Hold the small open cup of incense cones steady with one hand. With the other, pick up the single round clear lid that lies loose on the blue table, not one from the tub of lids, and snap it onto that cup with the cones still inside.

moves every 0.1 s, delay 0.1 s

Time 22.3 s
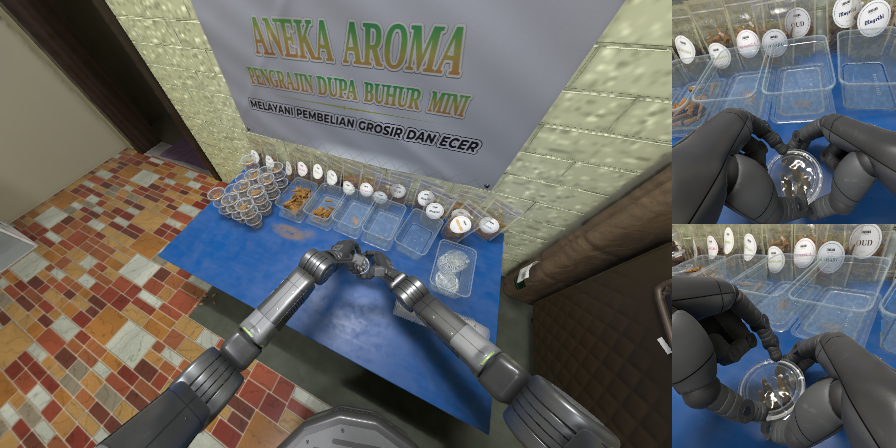C554 R508678332433572517525500597044t515515624i524575625m506573625r490542556l478542551e570613238 L505669333542591494487500401031t515486624i516423625m506455562r490457556l478459551e433616249

Rt500499500i500501500m500501500 L500498500t499512500i499485500m500501510r500501506l500501505
Rt500498500i500502500m500502500 L499494499t499514500i499483500m500501509r500502508l500501504
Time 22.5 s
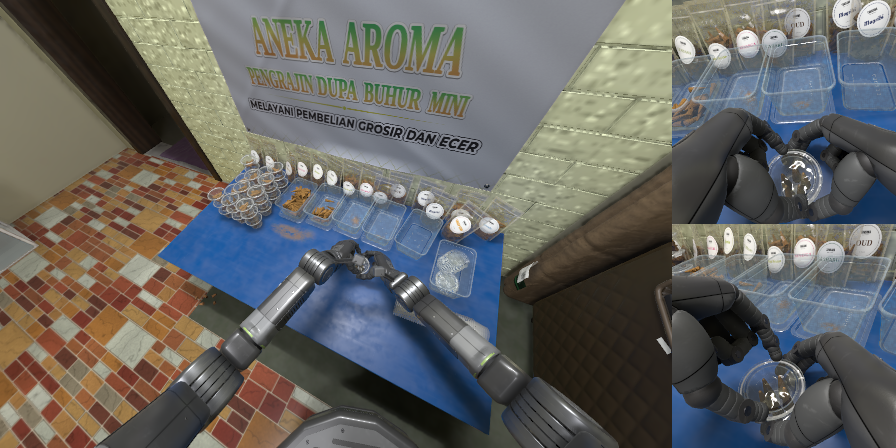C554 R508678333433572517525500597046t515514624i524576626m506574625r490542556l478542551e570613237 L505669333542590495487500401034t515488625i516421626m506456567r490459559l478459553e433617250

Rt500498500i500502500m500503500 L499488499r500501505
R501497499t500495500i500506500m500507500r500499501l500499501 L496479498t500503500i500497500r500501503l500500502
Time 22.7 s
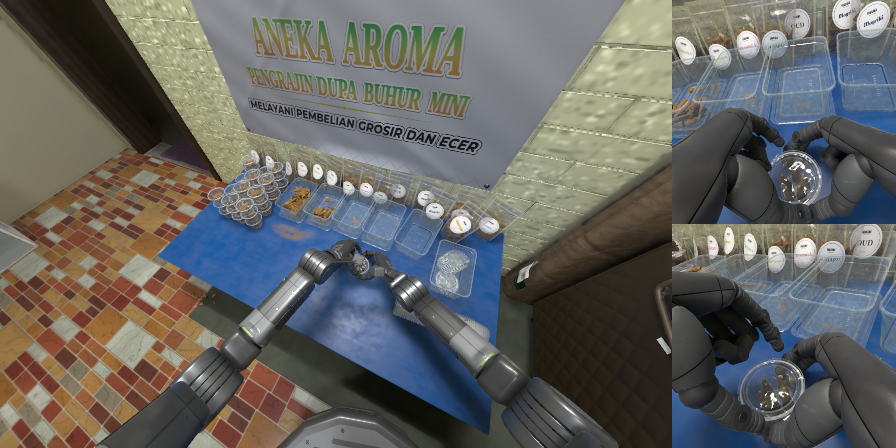C554 R508678333433572517525500597048t515513624i524577626m506575625r490542556l478542551e570613237 L505668333542591494487500401050t515497624i515408626m506457573r490459564l478460556e432616250

R503496499t500491500i500511500m500513500r500497503 L494472497r500500501
R506493498t500486500i500515500m500516500r500498506l501498505e504502496 L490469495r500500501
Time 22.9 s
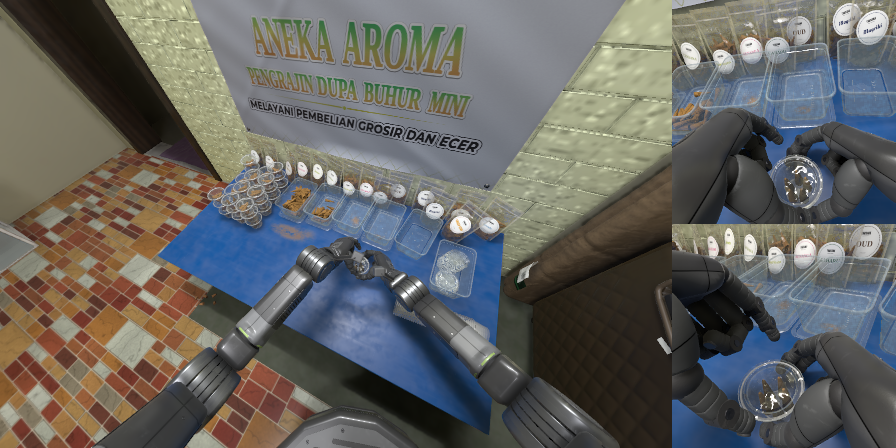C554 R508677333433572517525500597055t515510624i524580626m506579625r490542557l478541551e570613237 L504663333542591495487500401052t515499624i515407626m506457574r490460565l478460557e431616249

R507489497t500489500i500513500m500514500l501499504e507503493 L487469493l501500501
R510480496t500494500e512502490 L483473492
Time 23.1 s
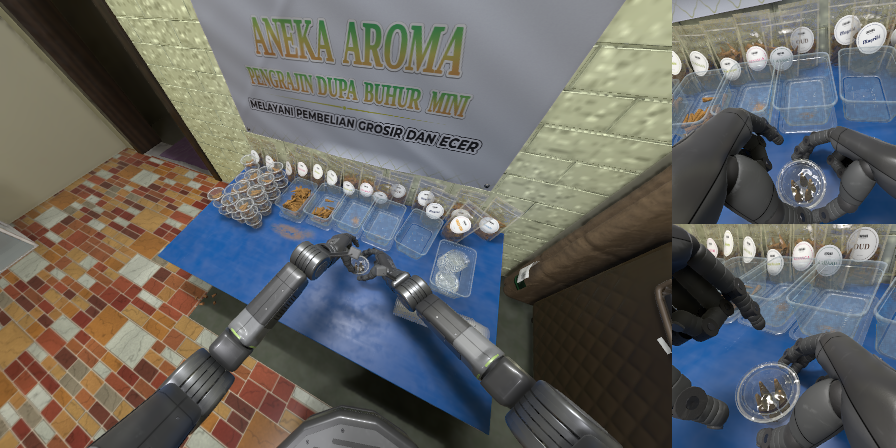C554 R509676332433572517525500597074t515501625i524590626m506590625r490540560l478540554e571614236 L502656332542591495487500401052t515499624i515407626m506457574r490460566l478460557e428616249

R513470496r500500502l501499503 L483476492
R516460495r500500502 L485481493l500501501
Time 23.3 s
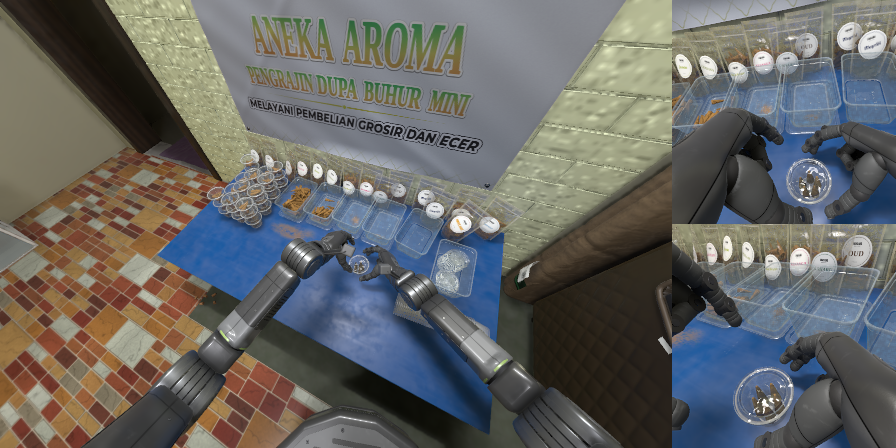C554 R512671331433572517525500597082t515498625i524595626m506595625r490540562l478540556e573614234 L498651330542591495487500401052t515499624i515407626m506457574r490460566l479460558e425616248

R519456494l501499503 L488488494
R519456495r500500502l500500502
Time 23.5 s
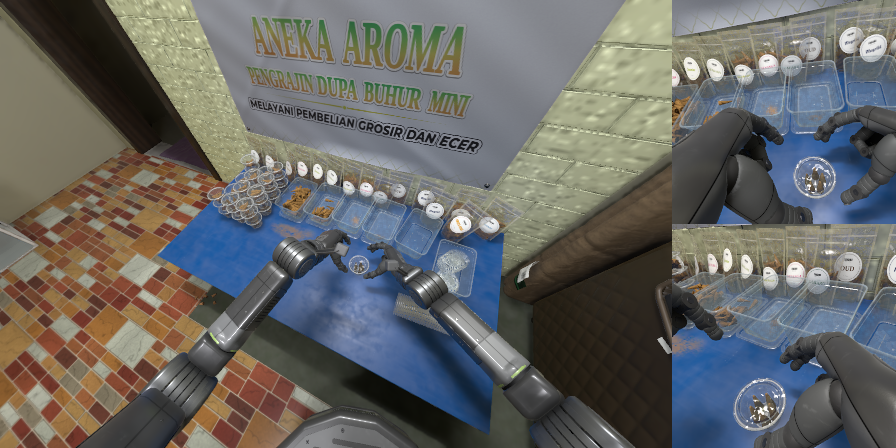C554 R515663331433572517525500597082t515498625i524595626m506595625r490540564l479539557e578614231 L495647329542591495487500401052t515499624i515407626m506457574r490460566l479460558e421615247

R517463495r500500502 L498497498l500500501
R509478497
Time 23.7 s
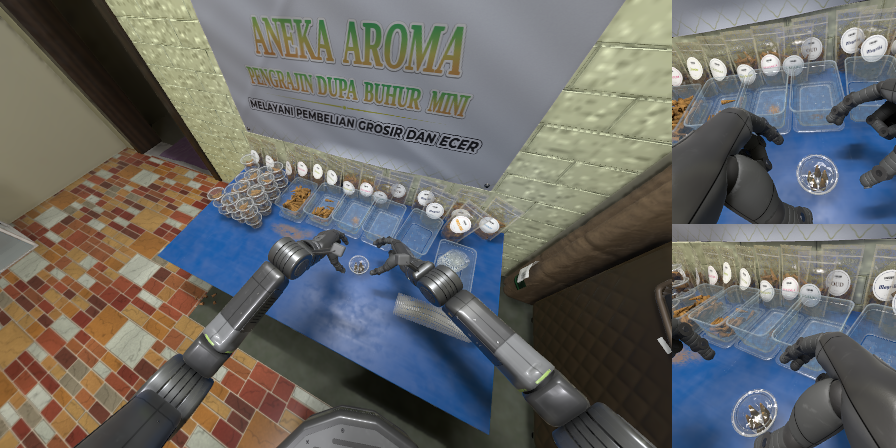C554 R519654329433572517525500597082t515498625i524595626m506595625r490540565l479539559e584612230 L494647328542591494487500401052t515499624i515407626m506457574r490460566l478461559e419615247

L500499500
R500498499
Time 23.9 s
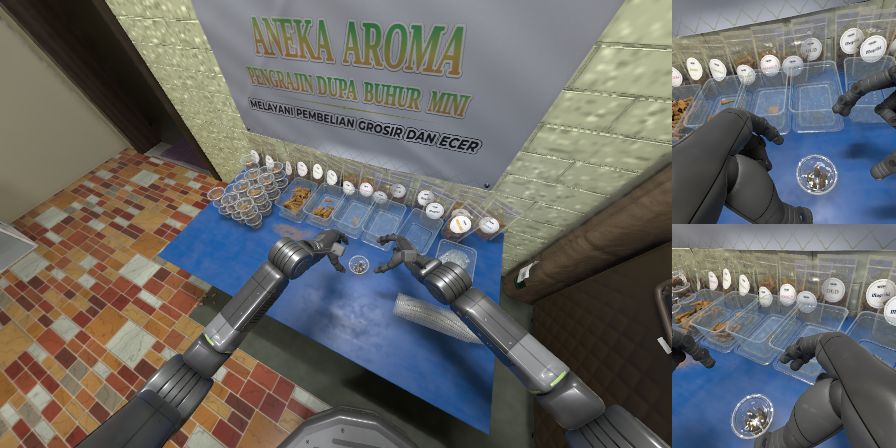C554 R521650329433572517525500597082t515498625i524595626m506595625r490540566l479539559e588610229 L494647328542591494487500401052t515499624i515407626m506457574r490460566l478461559e419615247

hold
hold
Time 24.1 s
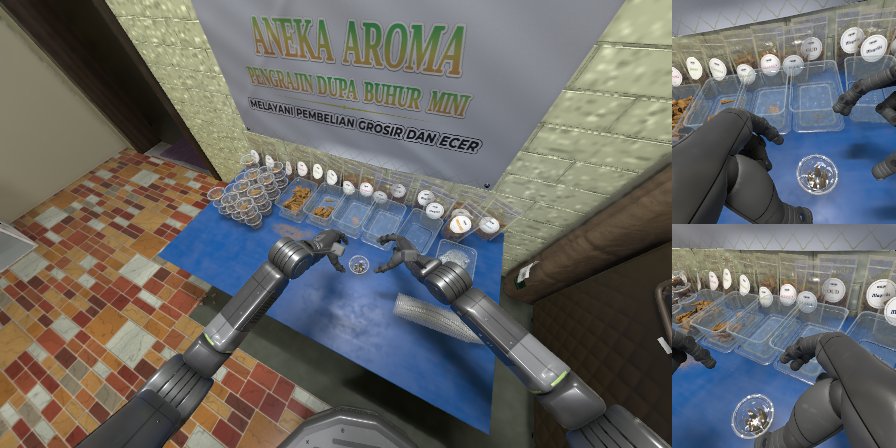C554 R521650329433572517525500597082t515498625i524595626m506595625r490540566l479539559e588610229 L494647328542591494487500401052t515499624i515407626m506457574r490460566l478461560e419615247

hold
hold
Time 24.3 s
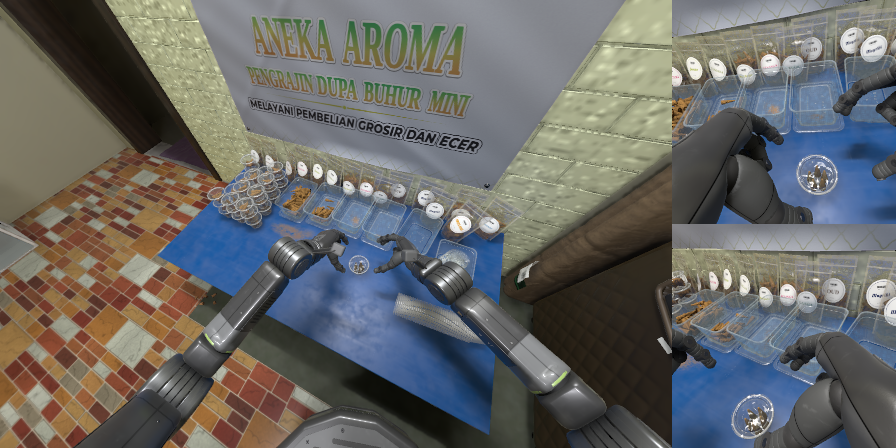C554 R521650329433572517525500597082t515498625i524595626m506595625r490540566l479539559e588610229 L494647328542591494487500401052t515499624i515407626m506457574r490460566l478461560e419615247

hold
hold
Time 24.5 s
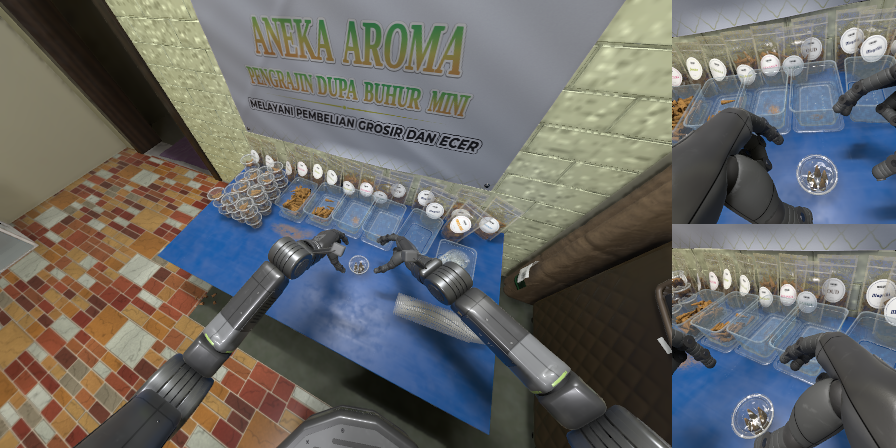C554 R521650329433572517525500597082t515498625i524595626m506595625r490540566l479539559e588610229 L494647328542591494487500401052t515499624i515407626m506457574r490460566l478461560e419615247

hold
hold
